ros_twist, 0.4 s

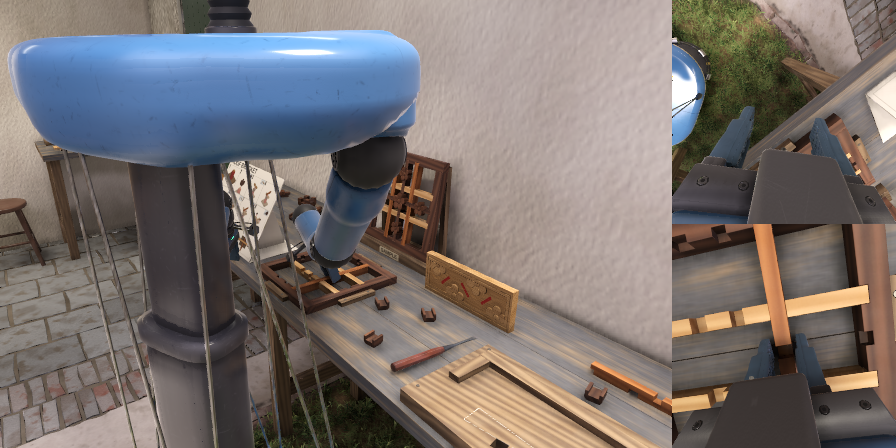R 558 150 27, 34 -16 -93, -43 -90 0, 28. L 364 381 88, 25 15 -96, 91 30 29, 66. Base. Camera -597 -564 714, 80 48 -36, 51 -86 -1

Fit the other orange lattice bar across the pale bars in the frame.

right_twist: {linear: {x: -0.028, y: -0.095, z: 0.144}, angular: {x: 0.17, y: 0.01, z: -0.17}}
right_gripper: {position: 0.044}
left_twist: {linear: {x: 0.000, y: 0.000, z: 0.000}, angular: {x: 0.00, y: 0.00, z: 0.00}}
left_gripper: {position: 0.066}
cmd_vel: {linear: {x: 0.000, y: 0.000}, angular: {z: 0.000}}
